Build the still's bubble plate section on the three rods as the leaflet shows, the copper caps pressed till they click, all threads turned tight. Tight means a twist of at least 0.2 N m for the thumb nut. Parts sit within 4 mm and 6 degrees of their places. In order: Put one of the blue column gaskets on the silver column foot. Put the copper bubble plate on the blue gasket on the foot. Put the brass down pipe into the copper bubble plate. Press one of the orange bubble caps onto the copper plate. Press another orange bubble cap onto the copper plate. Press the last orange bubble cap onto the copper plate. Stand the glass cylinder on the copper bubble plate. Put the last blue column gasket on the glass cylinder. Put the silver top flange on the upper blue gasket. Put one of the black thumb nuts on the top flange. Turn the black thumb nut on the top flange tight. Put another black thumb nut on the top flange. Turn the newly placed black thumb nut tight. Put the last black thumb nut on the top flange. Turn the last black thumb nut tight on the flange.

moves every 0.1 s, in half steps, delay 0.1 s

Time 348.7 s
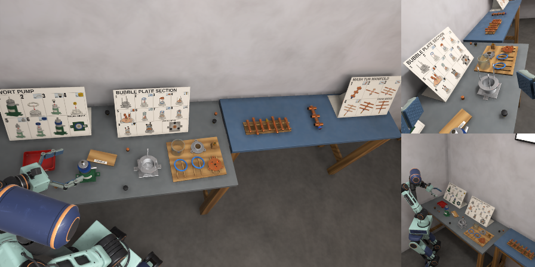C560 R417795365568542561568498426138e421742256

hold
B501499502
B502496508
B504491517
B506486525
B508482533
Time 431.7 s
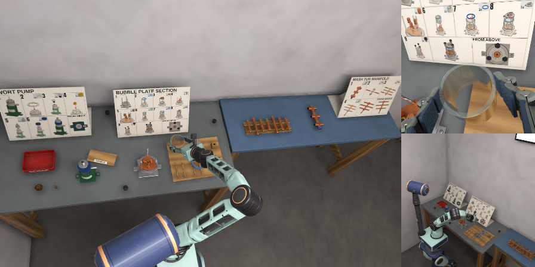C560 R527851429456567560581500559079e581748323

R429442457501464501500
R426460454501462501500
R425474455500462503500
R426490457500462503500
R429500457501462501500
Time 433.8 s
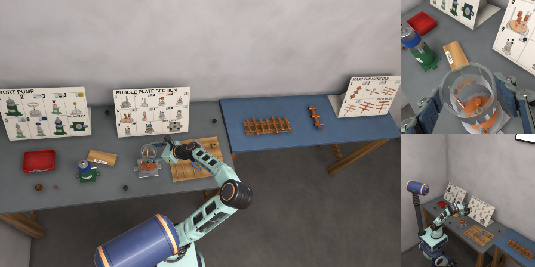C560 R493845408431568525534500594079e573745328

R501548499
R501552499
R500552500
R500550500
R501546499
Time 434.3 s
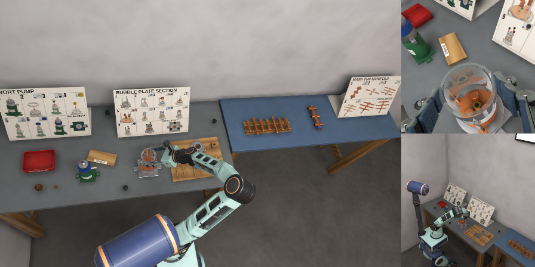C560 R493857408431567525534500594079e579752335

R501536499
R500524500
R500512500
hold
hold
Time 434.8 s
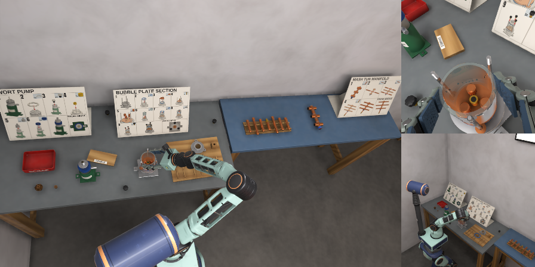C560 R493866408431568525534500594079e582759340

hold
R500500500500500500510
R500500500500500500508
hold
hold
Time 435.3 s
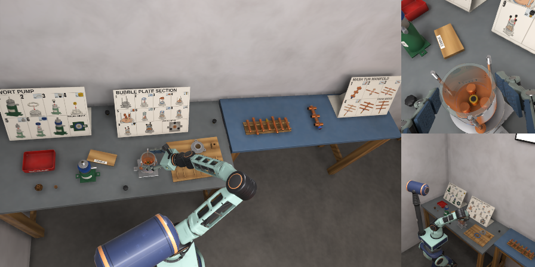C560 R493866408431568525534500594087e582758340

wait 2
R517482492
R536464485
R544456483e499468443
R547456486500502500508
R554462490499508501500
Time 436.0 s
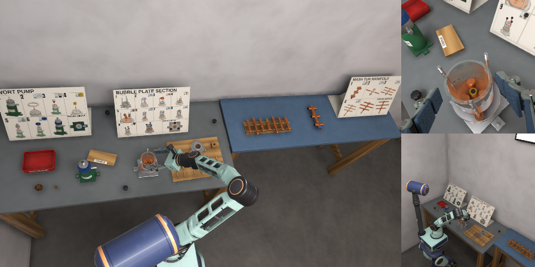C560 R499859405431568526535500594087e582753332

R559472499499516501500
R567492519499534501500
R575512536497552500500
R575526545497560500500
R572530547497562500500
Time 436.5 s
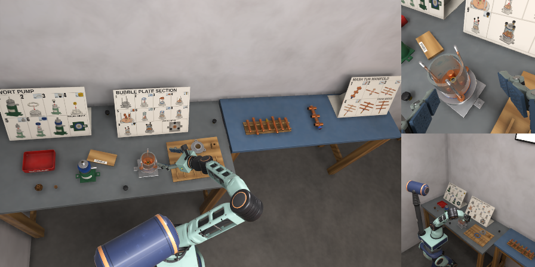C560 R517855408440568542557501582095e583748318

R572532542496562498500
R571532535496562498500
R567532527497562500500e558564497
R566532523499564499500e552568511
R565532519497564497500e542566527
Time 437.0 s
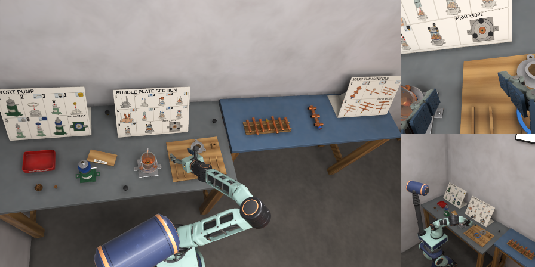C560 R537863419471570566593504536095e595760315

R560532515496562498500e527558540
R559532510496564498500e514548556
R558532506497564497500
R555530500497562497500
R552530497497558500500
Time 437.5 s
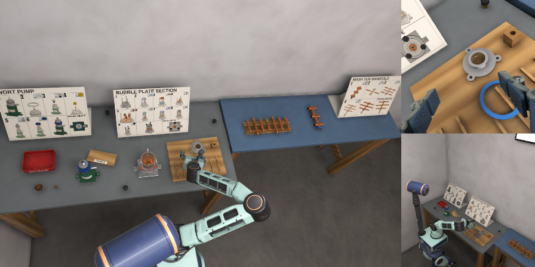C560 R554872422513572568597504477095e602775326

R542526498499550499500
R531520498497538497500
R516510499499520499500
R506502500500508500500
hold
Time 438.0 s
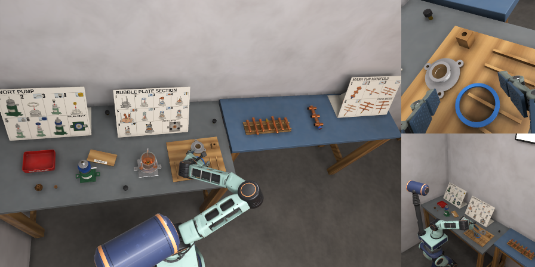C560 R564878421539573557581503441095e599781339

hold
hold
hold
R500516497499504496500
R497530494497508494496
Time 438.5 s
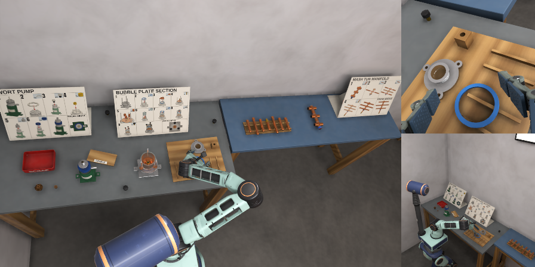C560 R564879421541573556580502440095e598781341

R496536496499508496500
R497532494499504499500e501532521
R497528494
R497526494
R497516497
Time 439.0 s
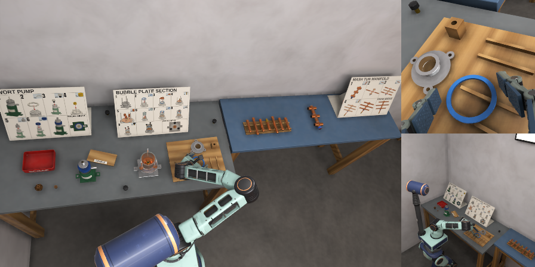C560 R563888420544572553578500437091e597789347

hold
hold
hold
R500500500500500500484
hold
hold
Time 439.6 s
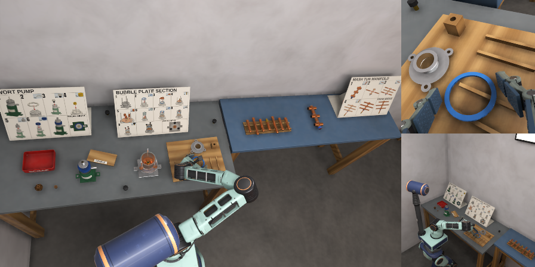C560 R563888420544572553578500437085e597789347

hold
hold
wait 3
R489478488
R480458475
R475446468
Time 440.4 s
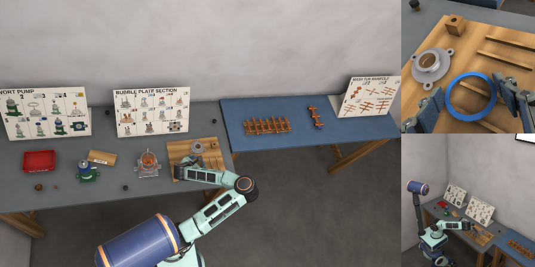C560 R561885418544572553578500437079e597788347

R475444468
R471444469e486462488
R465442472500502497500e483464497
R455442479
R444438487503504497500
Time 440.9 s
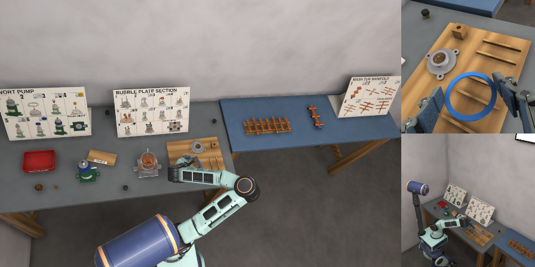C560 R551868409544572554577500436079e592774344

R431436494504506496500
R422436499504508496500e432472553
R416440502504508493500e423478561
R411444502504508493500e408474562
R405456501506508495500e385458550
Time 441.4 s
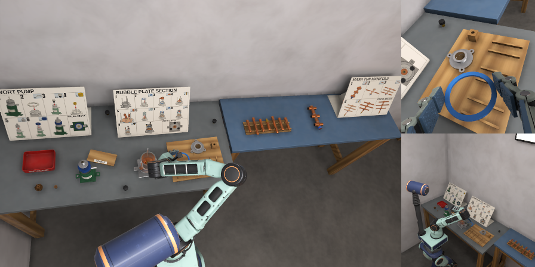C560 R532853408550568553573499432079e578768354

R402470501506508495500e369450539
R398482500506508495500e362462534
R395494500506508495500e358472527
R402508501506508495500e362484517
R408512502504506496500e375496513
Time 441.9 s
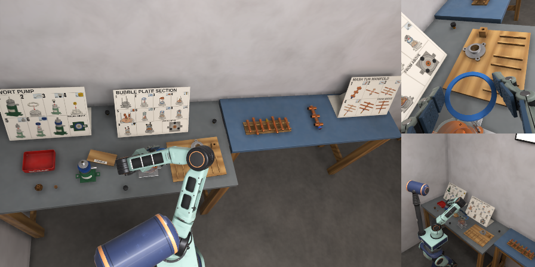C560 R505847408559561553567499426079e543758365

R426512501504504499500e405504507
R448510500504502499500e436510505
R472506499
hold
hold
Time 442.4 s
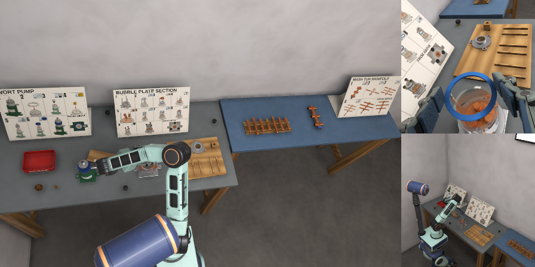C560 R490850407562558552565500424079e519759368

hold
hold
R499508499
R497514497e487498498
R497516497e483494494
R499514499499502501500e486494494
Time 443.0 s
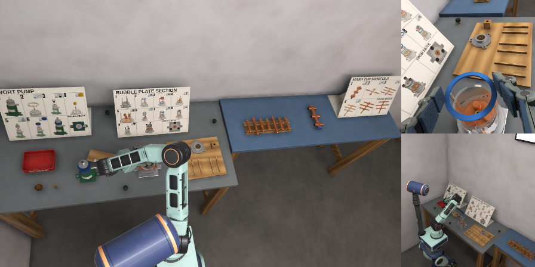C560 R490851407562558553565500424079e518759368

R501516499
R500516500
R500518500
R500518500
R500518500
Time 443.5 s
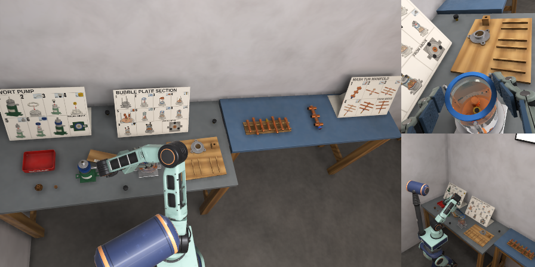C560 R490856407562559552564500423079e516760368

R499516499
R500510500
hold
hold
hold
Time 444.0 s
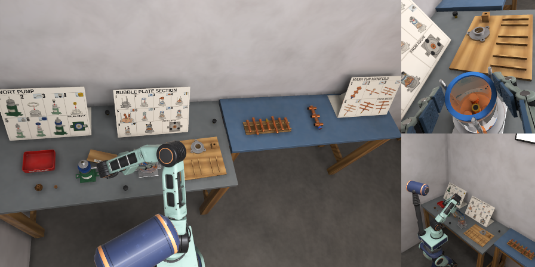C560 R490859407562559552564500423079e515762370

R500500500500500500510
R500500500500500500508
hold
hold
hold
hold
